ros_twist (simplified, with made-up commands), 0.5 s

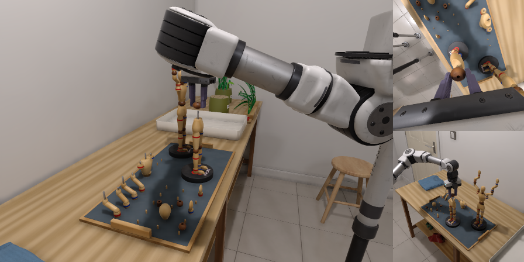R 657 -254 291, -1 0 -100, 97 -26 -1, 32. Base. Camera 395 523 486, 30 -89 -34, -94 -33 1

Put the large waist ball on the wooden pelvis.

twist: {linear: {x: -0.005, y: 0.000, z: -0.016}, angular: {x: 0.00, y: 0.02, z: 0.00}}
gripper: {position: 0.000}
cmd_vel: {linear: {x: 0.000, y: 0.000}, angular: {z: 0.000}}
